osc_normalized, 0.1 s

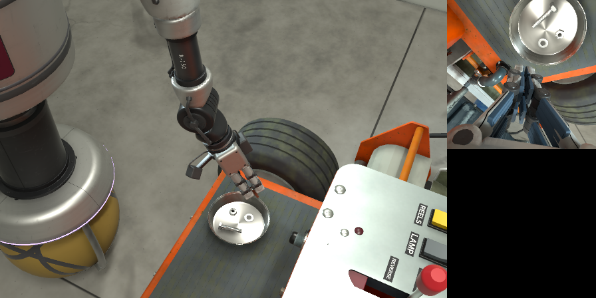R 264 468 163, 20 39 -90, -98 1 -21, 2. Camera 848 206 1051, -61 20 -77, 31 95 1

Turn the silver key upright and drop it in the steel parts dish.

[-0.005, 0.002, -0.043, 0.000, 0.000, 0.000, 1.00]
